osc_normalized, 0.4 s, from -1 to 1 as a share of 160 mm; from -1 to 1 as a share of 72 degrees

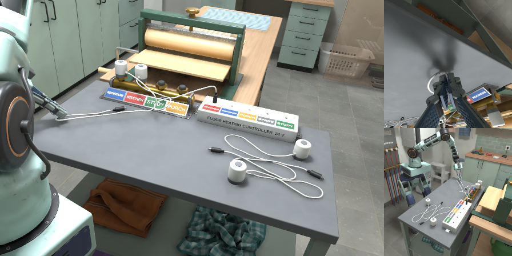R 401 352 36, 56 -31 -77, 48 88 0, 3. Base. Camera -116 -367 538, 74 39 -55, 51 -86 8

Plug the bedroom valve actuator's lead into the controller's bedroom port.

[-0.134, -0.004, -0.043, 0.001, -0.002, 0.026, 1.00, 0.000, 0.000, 0.000]
